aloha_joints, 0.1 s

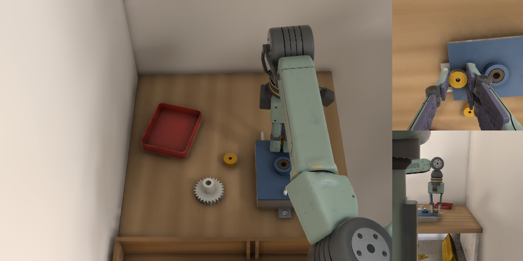R joints -30 108 73 110 67 99 100, 599 -209 60, 0 0 -100, 9 100 0, 25. Torso joints 555. Camera 691 514 992, 7 -62 -78, -100 -3 -6
[-0.528, 1.891, 1.271, 1.928, 1.161, 1.721, 1.751, 0.21, 0.555]

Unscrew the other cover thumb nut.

[-0.551, 1.956, 1.310, 1.930, 1.119, 1.660, 1.241, 0.00, 0.555]
